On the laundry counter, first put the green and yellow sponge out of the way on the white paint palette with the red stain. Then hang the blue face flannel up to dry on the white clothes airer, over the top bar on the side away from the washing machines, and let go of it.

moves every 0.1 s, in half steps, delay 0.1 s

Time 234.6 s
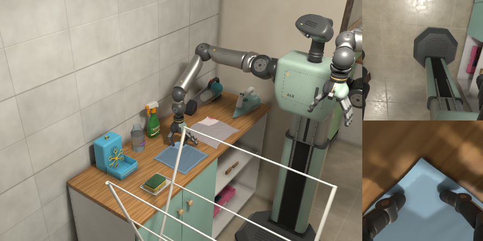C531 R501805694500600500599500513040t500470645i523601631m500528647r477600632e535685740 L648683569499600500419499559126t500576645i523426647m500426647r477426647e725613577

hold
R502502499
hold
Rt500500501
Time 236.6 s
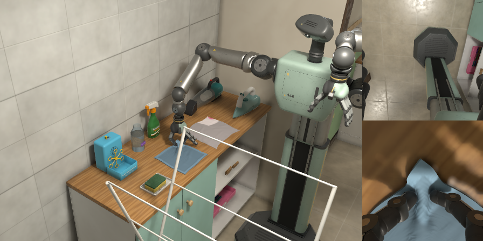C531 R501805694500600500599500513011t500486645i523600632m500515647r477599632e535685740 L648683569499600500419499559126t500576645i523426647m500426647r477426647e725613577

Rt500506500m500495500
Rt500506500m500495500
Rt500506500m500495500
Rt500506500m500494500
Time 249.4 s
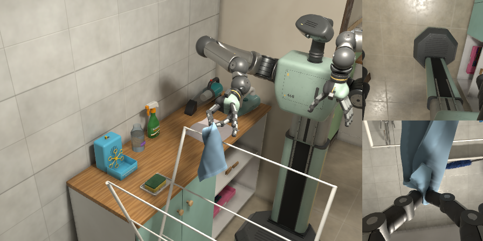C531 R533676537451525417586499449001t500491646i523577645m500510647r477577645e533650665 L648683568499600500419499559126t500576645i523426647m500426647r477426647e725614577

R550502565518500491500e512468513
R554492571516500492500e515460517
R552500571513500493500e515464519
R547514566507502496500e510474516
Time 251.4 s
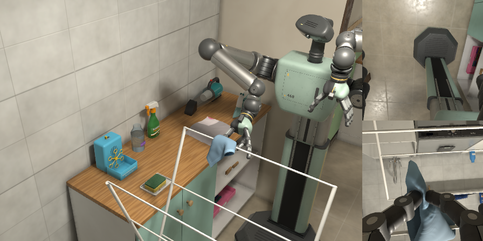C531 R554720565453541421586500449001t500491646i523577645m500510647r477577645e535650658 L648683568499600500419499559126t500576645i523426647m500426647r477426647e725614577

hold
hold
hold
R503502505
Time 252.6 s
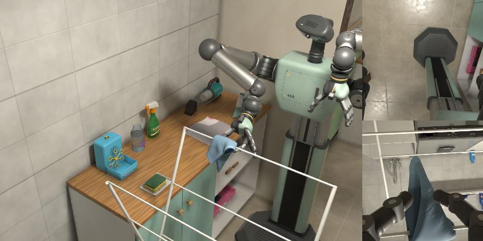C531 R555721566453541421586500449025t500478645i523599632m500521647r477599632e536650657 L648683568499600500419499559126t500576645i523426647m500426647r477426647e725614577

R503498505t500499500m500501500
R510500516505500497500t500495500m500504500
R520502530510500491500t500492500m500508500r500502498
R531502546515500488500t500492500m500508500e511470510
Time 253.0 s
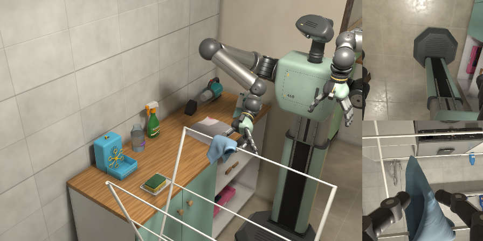C531 R556722568454544423586499449031t500475645i523602630m500523647r477600632e536650657 L648684568499600500419499559126t500576645i523426647m500426647r477426647e725614577

R536504557521500486500t500494500e523448515
R538506558521500486500e517454518
R535504555521500484500e509472525
R526504543517500487500
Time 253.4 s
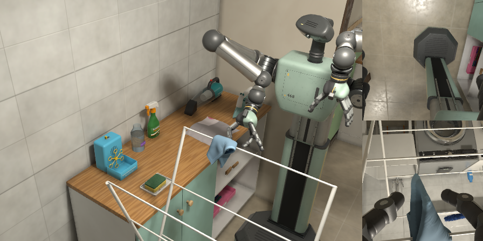C531 R564723579460559430586498449044t500468645i523602630m500530647r477601631e539641660 L649683568499600500419499559126t500576645i523426647m500426647r477426647e725614577

R518502528511500493500
R510502516505500497500
R503500505
hold
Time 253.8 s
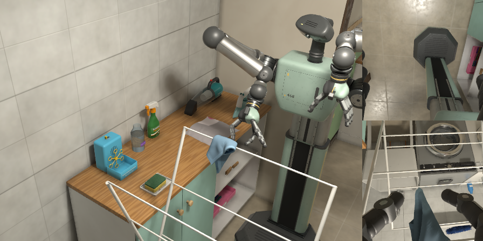C531 R567724585463566434586497449044t500468645i523602630m500530647r477601631e540638663 L648683568499600500419499559126t500576645i523426647m500426647r477426647e725614577

hold
hold
hold
R501498502
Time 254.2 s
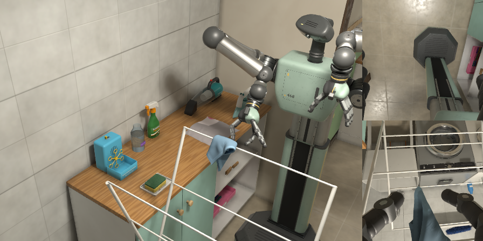C531 R567724584463566434586497449044t500468645i523602630m500530647r477601631e540638663 L648683568499600500419499559126t500576645i523426647m500426647r477426647e725614577

R499498502
hold
R501500504
hold
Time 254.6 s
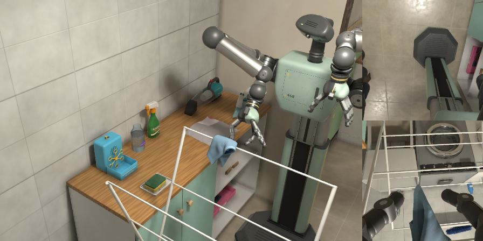C531 R566724584463566434586497449044t500468645i523602630m500530647r477601631e539639664 L648683568499600500419499559126t500576645i523426647m500426647r477426647e725614577

hold
hold
hold
hold
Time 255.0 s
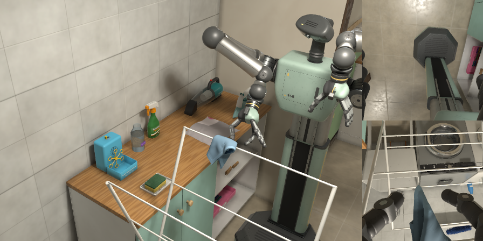C531 R566724585463566434586497449044t500468645i523602630m500530647r477601631e539639664 L648683568499600500419499559126t500576645i523426647m500426647r477426647e725614577

hold
hold
hold
hold
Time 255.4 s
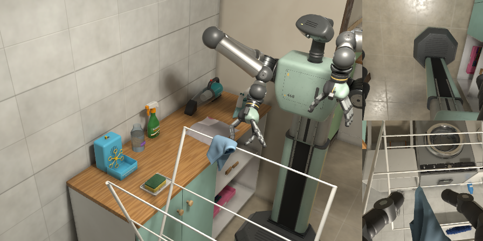C531 R566724585463566434586497449044t500468645i523602630m500530647r477601631e539639664 L648683568499600500419499559126t500576645i523426647m500426647r477426647e725614577

hold
hold
hold
hold
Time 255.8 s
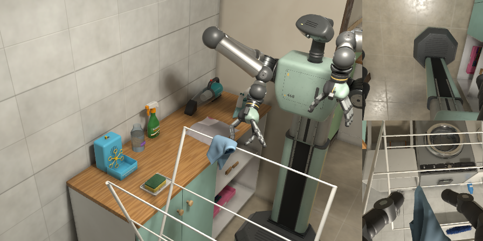C531 R566724585463566434586497449044t500468645i523602630m500530647r477601631e539639664 L648683568499600500419499559126t500576645i523426647m500426647r477426647e725614577

hold
hold
hold
hold
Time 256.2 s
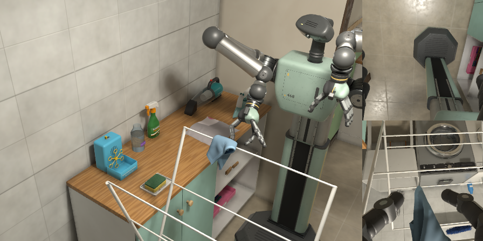C531 R566724585463566434586497449044t500468645i523602630m500530647r477601631e539639664 L648683568499600500419499559126t500576645i523426647m500426647r477426647e725614577

hold
hold
hold
hold
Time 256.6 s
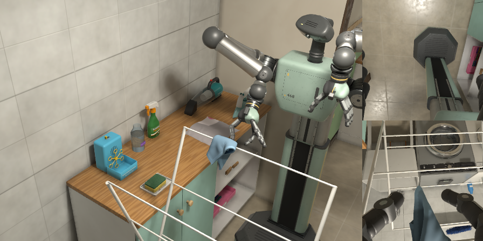C531 R566724585463566434586497449044t500468645i523602630m500530647r477601631e539639664 L648683568499600500419499559126t500576645i523426647m500426647r477426647e725614577

hold
hold
hold
hold
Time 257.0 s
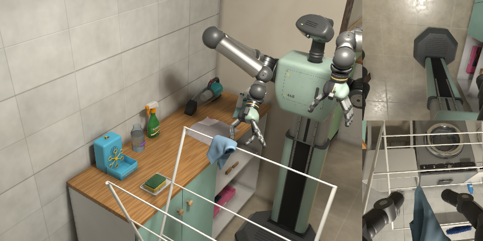C531 R566724585463566434586497449044t500468645i523602630m500530647r477601631e539639664 L648683568499600500419499559126t500576645i523426647m500426647r477426647e725614577

done
